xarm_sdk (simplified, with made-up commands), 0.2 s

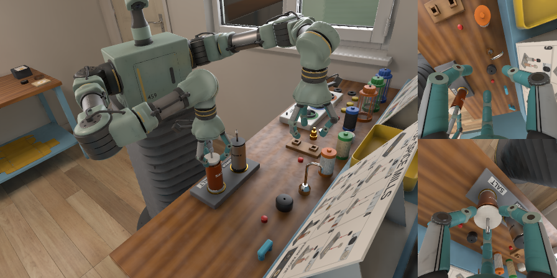R 431 -7 155, -1 0 -100, -43 90 0, 46, tips 0 -30 146, 27 15 146, -27 15 146. L 596 219 236, 0 -1 -100, 90 43 0, 61, tips 0 39 146, 34 -19 146, -33 -19 147. Base. Camera 1023 -326 680, -73 39 -56, 54 84 -11
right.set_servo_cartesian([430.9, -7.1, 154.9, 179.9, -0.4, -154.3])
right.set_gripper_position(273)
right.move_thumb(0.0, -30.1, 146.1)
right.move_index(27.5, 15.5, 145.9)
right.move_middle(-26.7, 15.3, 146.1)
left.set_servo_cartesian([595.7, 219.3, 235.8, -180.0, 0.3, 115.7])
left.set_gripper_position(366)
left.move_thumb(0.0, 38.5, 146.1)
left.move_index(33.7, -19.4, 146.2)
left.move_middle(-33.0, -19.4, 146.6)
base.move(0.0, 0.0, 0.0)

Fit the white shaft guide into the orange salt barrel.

right.set_servo_cartesian([432.2, -6.3, 153.7, 180.0, -0.4, -154.4])
right.set_gripper_position(185)
right.move_thumb(0.0, -19.9, 142.7)
right.move_index(14.6, 7.7, 141.2)
right.move_middle(-13.7, 8.2, 141.1)
left.set_servo_cartesian([595.7, 219.1, 235.8, -180.0, 0.3, 115.7])
left.set_gripper_position(365)
left.move_index(34.1, -19.3, 146.1)
left.move_middle(-33.3, -19.0, 146.5)
